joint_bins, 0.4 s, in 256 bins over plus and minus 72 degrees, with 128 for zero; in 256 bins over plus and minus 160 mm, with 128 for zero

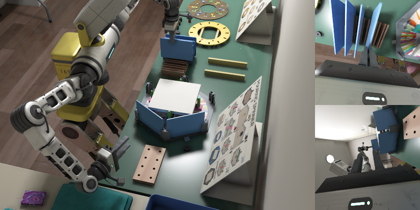R joints 21 116 -73 106 -155 -85 -52, 267 -371 191, 39 92 0, 0 0 -100, 30. L joints 122 82 -108 129 102 -98 44, 313 318 166, 0 0 -100, -6 -100 0, 3. Torso joints 349. Base. Camera 611 -1177 1227, -18 69 -70, 98 21 -5

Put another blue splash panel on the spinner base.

128 128 128 128 128 128 128 70 131 99 135 112 143 130 167 0 128 128 128 128
